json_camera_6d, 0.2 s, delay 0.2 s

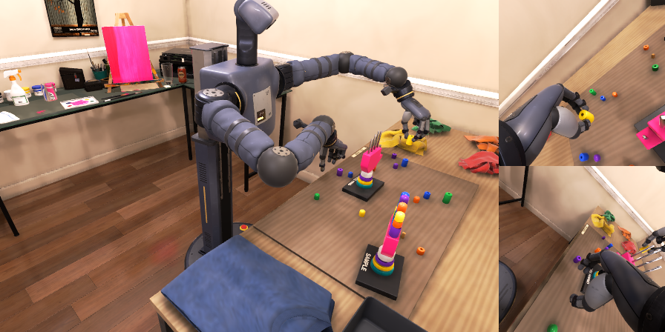R 287 -8 1125, 2 84 55, 65 -43 63, 52, tips 15 13 124, 24 80 125, 6 80 126, -10 40 66, -22 39 60. L 592 -108 1118, 2 88 48, -67 -34 66, 14, tips 15 -31 124, 24 -60 126, 6 -61 125, -10 -41 57, -21 -41 52. Base. Camera 1458, 1 -86 -51
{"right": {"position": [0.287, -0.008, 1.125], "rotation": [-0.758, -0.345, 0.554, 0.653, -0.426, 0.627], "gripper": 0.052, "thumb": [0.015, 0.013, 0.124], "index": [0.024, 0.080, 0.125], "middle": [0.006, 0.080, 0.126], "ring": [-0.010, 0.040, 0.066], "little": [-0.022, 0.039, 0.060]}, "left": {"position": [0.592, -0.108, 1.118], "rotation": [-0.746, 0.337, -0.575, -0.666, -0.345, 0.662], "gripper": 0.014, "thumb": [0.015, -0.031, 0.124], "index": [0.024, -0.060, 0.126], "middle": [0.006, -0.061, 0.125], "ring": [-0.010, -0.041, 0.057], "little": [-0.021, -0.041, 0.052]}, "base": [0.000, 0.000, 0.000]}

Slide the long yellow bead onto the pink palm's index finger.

{"right": {"position": [0.287, -0.008, 1.125], "rotation": [-0.757, -0.345, 0.554, 0.653, -0.426, 0.627], "gripper": 0.053, "thumb": [0.015, 0.013, 0.124], "index": [0.024, 0.080, 0.125], "middle": [0.006, 0.081, 0.125], "ring": [-0.010, 0.040, 0.066], "little": [-0.022, 0.039, 0.059]}, "left": {"position": [0.539, -0.176, 1.066], "rotation": [-0.747, 0.335, -0.575, -0.665, -0.348, 0.661], "gripper": 0.000, "thumb": [0.016, -0.045, 0.120], "index": [0.022, -0.051, 0.123], "middle": [0.006, -0.056, 0.123], "ring": [-0.010, -0.042, 0.056], "little": [-0.021, -0.041, 0.051]}, "base": [0.000, 0.000, 0.000]}
